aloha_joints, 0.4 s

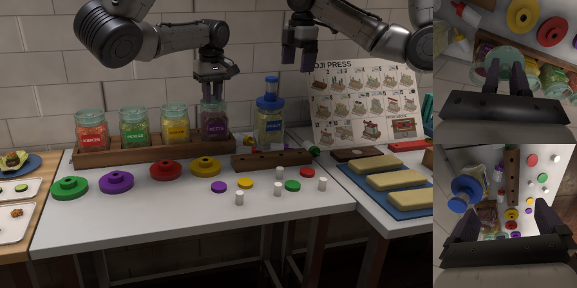R joints -28 -1 -38 137 -19 -114 -53, 160 -60 299, 0 0 -100, -98 17 1, 94. L joints 13 40 -65 121 28 -89 63, 258 160 209, 0 0 -100, 9 100 0, 21. Torso joints 652. Base. Camera -581 598 515, 79 -43 -44, -47 -88 0
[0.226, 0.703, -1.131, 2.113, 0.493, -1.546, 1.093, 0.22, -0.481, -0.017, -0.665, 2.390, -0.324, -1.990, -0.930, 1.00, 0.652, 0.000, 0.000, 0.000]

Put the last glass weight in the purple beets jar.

[0.355, 0.539, -1.113, 1.898, 0.553, -1.563, 1.018, 0.17, -0.482, -0.017, -0.665, 2.390, -0.323, -1.990, -0.930, 1.00, 0.652, 0.000, 0.000, 0.000]
